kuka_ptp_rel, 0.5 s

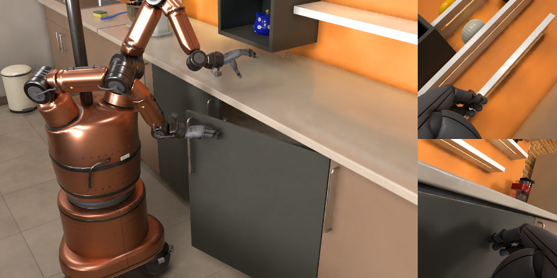R joints -41 88 12 95 -11 -57 14, 313 387 782, -5 75 -66, 77 45 46, 81, tips 13 -11 103, 17 90 104, 3 90 105, -11 90 102. L joints 14 7 -16 131 47 -74 -33, 356 551 1066, 19 72 -67, -16 -65 -75, 81, tips 13 11 103, 17 -89 104, 3 -90 105, -11 -90 102. Torso joints 63. Camera 1790 -591 1685, -74 49 -46, 56 83 -2

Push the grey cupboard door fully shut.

R: PTP_REL {A1 -8.99, A2 8.54, A3 0.53, A4 -18.78, A5 2.72, A6 7.03, A7 -5.21}
L: PTP_REL {A1 -0.04, A2 -0.01, A3 0.03, A4 -0.03, A5 0.05, A6 0.00, A7 -0.07}
